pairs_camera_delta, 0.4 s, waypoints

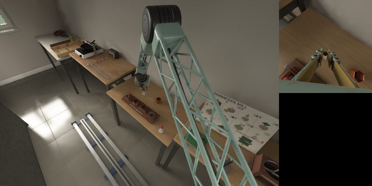R 49 -44 1204, 11 35 93, 97 18 -18, 18. Base. Head 14 45. Camera 889, 0 -71 -70

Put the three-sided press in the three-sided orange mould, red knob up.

position x=-1 y=-6 z=-28 rotation rx=+0.2 ry=-0.4 rz=-0.4 grip=-6 | base forward=+0 left=+0 turn_left=+0.0
